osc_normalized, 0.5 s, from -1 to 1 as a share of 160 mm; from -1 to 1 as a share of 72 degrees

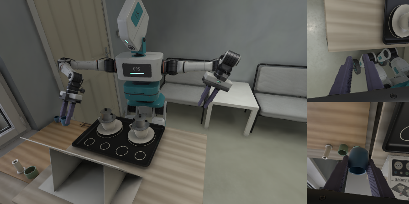R 526 -343 905, 56 -15 -81, 26 97 0, 41. L 401 427 1004, 0 -34 -94, 0 -94 34, 24. Base. Camera 1139 301 1438, -85 -16 -50, -17 98 -3

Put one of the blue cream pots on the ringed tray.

[0.174, 0.725, -0.013, 0.004, 0.000, 0.364, 0.51, 0.000, 0.000, 0.000, 0.000, 0.000, 0.000, 0.63, 0.000, 0.000, 0.000]
